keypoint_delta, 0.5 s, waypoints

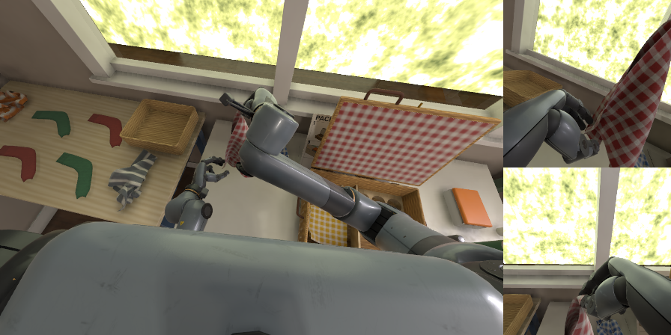R -18 395 380, -49 79 36, 48 -10 87, 0, tips 17 44 122, 24 54 125, 6 47 122, -14 42 56. L -107 622 317, 71 54 45, 47 12 -88, 27, tips 17 -25 124, 25 -69 125, 6 -68 125, -13 -40 67. Base. Head 6 63. Camera 1602, 0 89 46, 100 0 0

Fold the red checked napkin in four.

R500500500501501499501501499t504528485i498480491m500490493r500500501 L507500509499500501504501494t500500499i500500499m500500499r500500499 B500500500 E496499
